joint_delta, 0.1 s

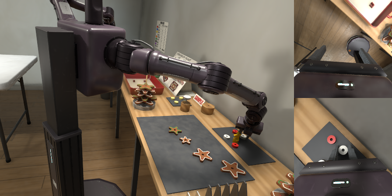R joints 84 63 -111 54 -37 25 -107, 611 -539 29, 47 18 -86, 36 -93 0, 29. L joints -1 129 2 117 -71 34 126, 384 401 255, 0 0 -100, 5 -100 0, 110. Torso joints 765. Base. Camera -368 -758 555, 66 64 -40, 72 -68 10

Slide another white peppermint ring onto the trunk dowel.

R548537507571454464501495 L502500499501500500500500 B500500500
